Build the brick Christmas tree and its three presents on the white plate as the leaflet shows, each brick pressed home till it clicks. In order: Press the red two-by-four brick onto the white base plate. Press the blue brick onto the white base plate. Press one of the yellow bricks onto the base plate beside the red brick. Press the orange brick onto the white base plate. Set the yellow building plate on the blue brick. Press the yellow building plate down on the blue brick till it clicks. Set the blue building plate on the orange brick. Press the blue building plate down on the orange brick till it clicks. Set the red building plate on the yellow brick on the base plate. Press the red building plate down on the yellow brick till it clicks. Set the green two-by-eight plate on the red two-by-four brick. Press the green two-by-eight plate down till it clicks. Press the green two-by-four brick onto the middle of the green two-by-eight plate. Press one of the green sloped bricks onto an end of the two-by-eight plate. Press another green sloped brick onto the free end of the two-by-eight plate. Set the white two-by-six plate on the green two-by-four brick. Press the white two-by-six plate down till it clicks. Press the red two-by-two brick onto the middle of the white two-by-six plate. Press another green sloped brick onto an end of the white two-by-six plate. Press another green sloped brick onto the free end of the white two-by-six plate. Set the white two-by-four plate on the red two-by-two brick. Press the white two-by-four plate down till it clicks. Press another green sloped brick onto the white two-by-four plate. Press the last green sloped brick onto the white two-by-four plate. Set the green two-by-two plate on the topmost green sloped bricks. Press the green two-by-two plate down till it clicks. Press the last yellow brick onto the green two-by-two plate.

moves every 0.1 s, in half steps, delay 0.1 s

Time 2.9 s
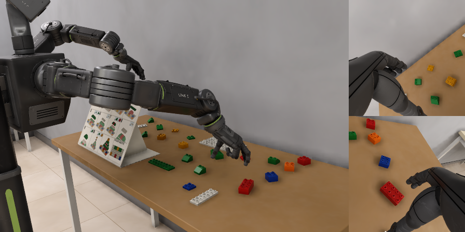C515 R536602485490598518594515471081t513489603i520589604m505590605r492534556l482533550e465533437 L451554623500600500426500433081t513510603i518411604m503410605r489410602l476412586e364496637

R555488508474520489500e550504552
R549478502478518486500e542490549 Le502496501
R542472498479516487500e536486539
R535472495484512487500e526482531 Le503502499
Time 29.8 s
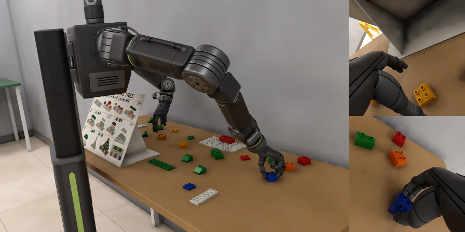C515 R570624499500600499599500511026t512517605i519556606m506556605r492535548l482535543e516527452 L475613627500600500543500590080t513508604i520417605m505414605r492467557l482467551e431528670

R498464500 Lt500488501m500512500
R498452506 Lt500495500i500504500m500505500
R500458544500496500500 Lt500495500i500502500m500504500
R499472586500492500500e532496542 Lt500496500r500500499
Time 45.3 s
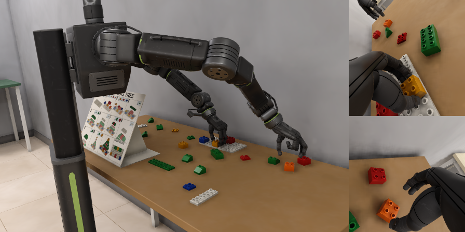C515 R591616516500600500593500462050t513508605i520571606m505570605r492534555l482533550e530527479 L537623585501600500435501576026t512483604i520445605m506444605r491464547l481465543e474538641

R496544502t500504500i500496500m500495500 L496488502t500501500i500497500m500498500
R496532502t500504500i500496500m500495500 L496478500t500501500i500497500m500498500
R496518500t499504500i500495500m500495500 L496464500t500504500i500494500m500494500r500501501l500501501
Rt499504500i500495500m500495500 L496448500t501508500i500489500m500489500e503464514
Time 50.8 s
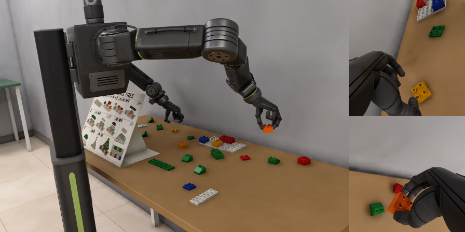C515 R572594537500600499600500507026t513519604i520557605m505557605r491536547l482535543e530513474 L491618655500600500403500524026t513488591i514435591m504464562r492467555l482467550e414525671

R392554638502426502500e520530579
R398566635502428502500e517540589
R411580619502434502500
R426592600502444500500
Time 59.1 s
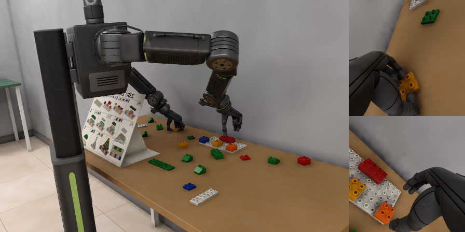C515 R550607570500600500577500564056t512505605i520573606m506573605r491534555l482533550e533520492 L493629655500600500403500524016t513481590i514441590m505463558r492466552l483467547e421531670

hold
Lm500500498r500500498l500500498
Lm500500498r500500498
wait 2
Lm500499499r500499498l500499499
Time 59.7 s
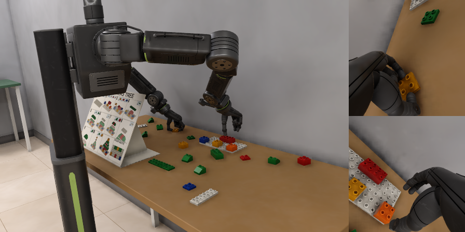C515 R550607570500600500577500564056t512505605i520573606m506573605r491534555l482533550e533520492 L493629655500600500403500524017t513481590i514441591m505462553r492466548l482466544e421531670

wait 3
L498498498
L496488498
L496478498
L498470498
L498458498
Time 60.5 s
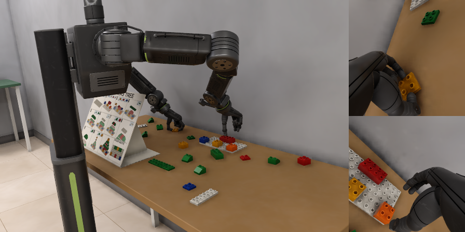C515 R550607570500600500577500564056t512505605i520573606m506573605r491534555l482533550e533520492 L492628655500600500403500524017t514481591i514442591m505462553r492466548l482466544e419530671

L498454496
L498462496
hold
hold
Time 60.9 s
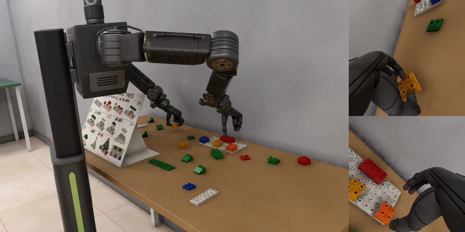C515 R550607570500600500577500564056t512505605i520573606m506573605r491534555l482533550e533520492 L492622655500600500403500524017t514481591i514442591m505462553r492466548l482466544e417526671

hold
hold
hold
Rt500498500i499503500m499496499
Rt500494500i497508500m498482492
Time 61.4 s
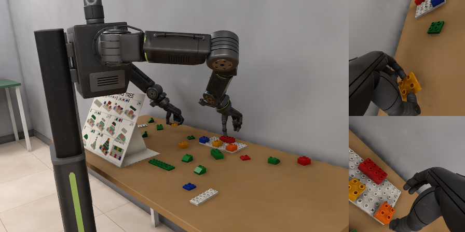C515 R550607570500600500577500564056t512505605i520574606m506573605r491534555l482533550e533520492 L492621655500600500403500524017t514481591i514442591m505462553r492466548l482466544e417526671

Rt500488500i495513499m499469477
Rt500487499i494512498m500469466
Rt501490498i496508498m503482467
hold
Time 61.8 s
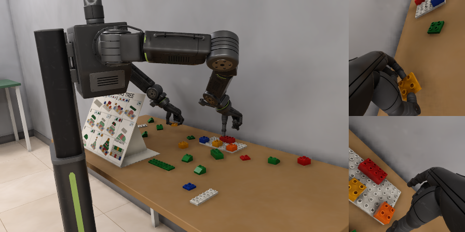C515 R550607570500600500577500564059t512491604i513588604m505538572r491534555l482533550e533520492 L492621655500600500403500524017t514481591i514442591m505462553r492466548l482466544e417526671

Rm500498494
Rt500499500m500499497
R498496496t500508501i500497501 L502496494
R493480488500492500500t500511498i500492501 L515482481500504500500
R483458473500482500500t500514493i500489497 L530470462500510500500
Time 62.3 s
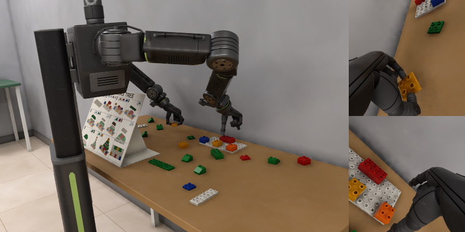C515 R550607570500600500577500564056t513493604i513588604m506536563r491534555l482533550e533520491 L492621655500600500403500524017t514481591i514442591m505462553r492466548l482466544e417526671

R471440448500464500500t500513487i500486489e494450432 L547466439500518500500
R460432428500450500500t500511489i500488487e483444403 L561470419498526500500e566500496
R453432415498440502500t500504493i500492490e472448386 L565480405498532500500e581498492
R449434411500440502500t500503497e464452386 L570484400498536500500
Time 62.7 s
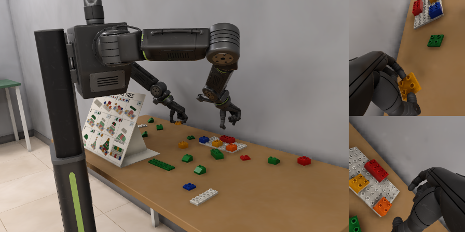C515 R545598562500600500564500577031t513510592i513570594m506536563r491534555l482533550e531512478 L500617646500600500406500534017t514481591i514442591m505462553r492466548l482466544e425526671

R452446421500450502500t500502500i500497499e462468396 L566490397498540500500
R458458436502464500500t500501500i500499500e465478418 L564492395498542500500
R470474456e475490449 L562494393498544500500
R483486477500490502500e486496469 L558494393498544500500
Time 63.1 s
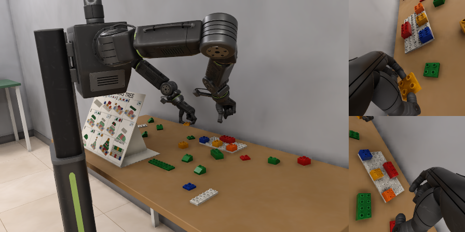C515 R539590551500600500542500591027t513511591i513567591m506536563r491534555l482533550e525508464 L510615630499600499415500553017t514481591i514442591m505462553r492466548l482466544e440526668

R491494489e495500490 L554494391498542500500
L548496391498540500500
L542500396498534500500
L531508406498528500500
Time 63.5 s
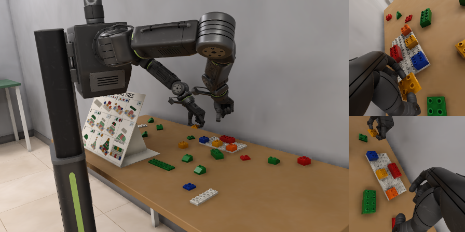C515 R537589549499600500540500592028t513511591i513567591m506536563r491534555l482533550e524508462 L519615614498600498429500570017t514481591i514442591m505462553r492466548l482466544e453529662

L522520425498520500500
L513530443
L506526464498506500500
hold
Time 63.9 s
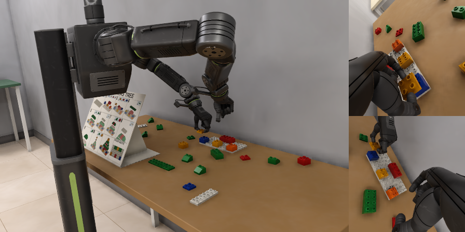C515 R537589549499600500540500592028t513511591i513567591m506536563r491534555l482533550e524508462 L523618602498600497437500578017t514481591i514442591m505462553r492466548l482466544e460534656

hold
hold
hold
hold
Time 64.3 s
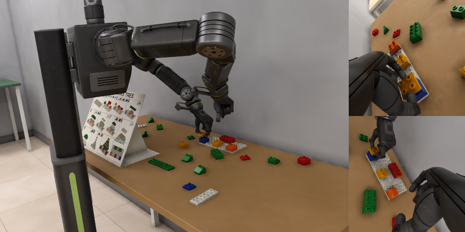C515 R537589549499600500540500592028t513511591i513567591m506536563r491534555l482533550e524508462 L523619601498600497438501578017t514481591i514442591m505462553r492466548l482466544e460534655

hold
hold
L496498502
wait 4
L502504500502500502500
L504510500502498504500
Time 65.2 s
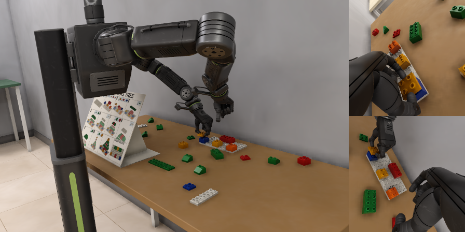C515 R537589549499600500540500592028t513511591i513567591m506536563r491534555l482533550e524508462 L523619601498600497438501578017t514481591i514442591m505462553r492466548l482466544e460534656

L506512498
L506510498
L506508498
L504506498
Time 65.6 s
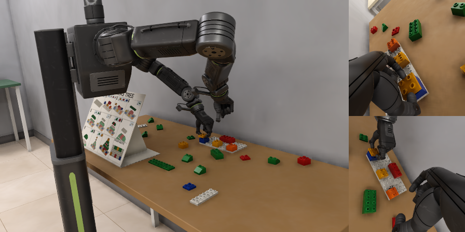C515 R537589549499600500540500592028t513511591i513567591m506536563r491534555l482533550e524508462 L524621601496600498437499578017t514481591i514442591m505462553r492466548l482466544e461536654

L500506498
hold
L498504500
hold
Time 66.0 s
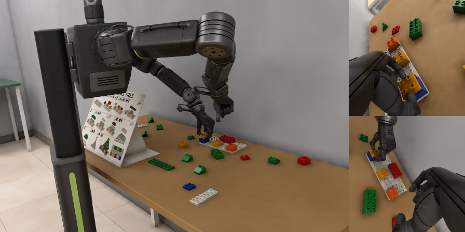C515 R537589549499600500540500592028t513511591i513567591m506536563r491534555l482533550e524508462 L525622601496600498437499578017t514481591i514442591m505462553r492466548l482466544e461536654

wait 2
L498500500t500494498i501506498r500499500
L498498500t499500500i500501500r500500499
Lt500501500i500499500r500501500
L498494498502500500500t500502500i500498500r500501500
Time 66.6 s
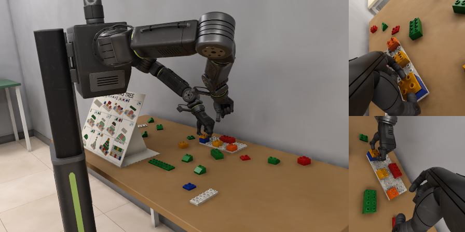C515 R537589549499600500540500592028t513511591i513567591m506536563r491534555l482533550e524508462 L525622601496600498437499578017t514482591i514441592m505462553r492466548l482466544e461536654

L498484498504500496500t500503500i500498500e508476502
L496474496506498492500t500503500i500497500
L496472498504498492500t499504500i499496500m500500501r500500501l500500501
L496476498502500494500t499502500m500501504r500500502
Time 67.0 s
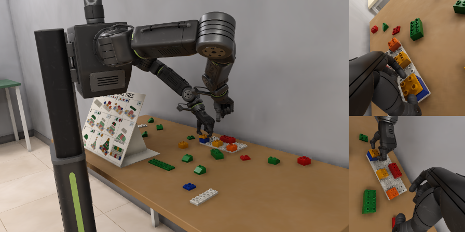C515 R537589549499600500540500592028t513511591i513567591m506536563r491534555l482533550e524508462 L525620601498600500437499577022t514485591i514438592m505462553r492466548l482466544e463532654

Lm500501506r500500504l500501504
R498500502 Li500499500m500501506
Lm500500505
L498496498r499499503
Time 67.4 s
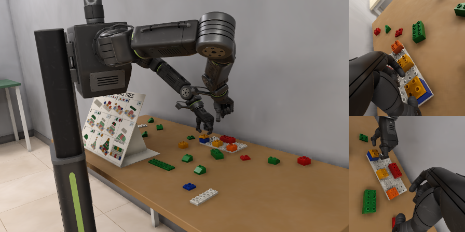C515 R537589549499600500540500592028t513511591i513567591m506536563r491534555l482533550e525508462 L525618601500600500437499577024t513487591i513436592m505464560r492466552l482467547e462531655

Lm500500502l500500501
Lr500500503l500500501
Lt500497500i500503500l500500502
L498500500t501495500i501505500
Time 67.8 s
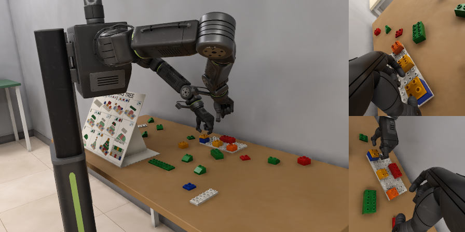C515 R537589549499600500540500592028t513511591i513567591m506536563r491534555l482533550e525508462 L525617601500600500437500577024t513486591i513436592m505464562r492466555l482467549e462531655

hold
Li501505500
L496502500i500505500
Lt500499499i500505500
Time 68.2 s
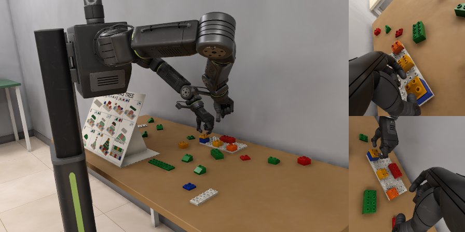C515 R537589549499600500540500592028t513511591i513567591m506536563r491534555l482533550e525508462 L525618601500600500437500577016t514482591i514442592m505464562r492466555l482467550e462531655

L496502500t500497499i500505500
L498502500t501496500i501505500
L498502500t501496500i501505500
Lt501496500i501505500
